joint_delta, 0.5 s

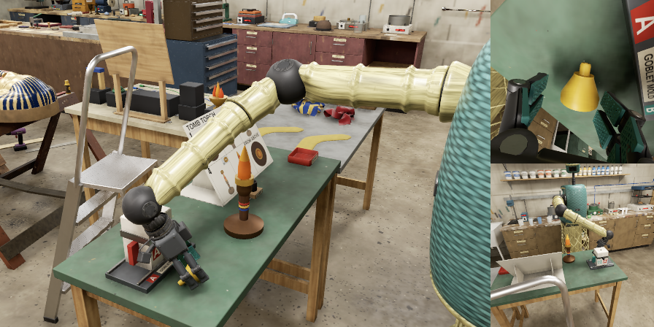R joints 89 7 62 77 107 89 21, 703 53 46, -34 -33 -88, 70 -71 0, 78. Torso joints 806. Camera 218 790 733, 39 -83 -41, -90 -43 1

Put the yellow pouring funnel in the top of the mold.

R540639512732315260629500 T498
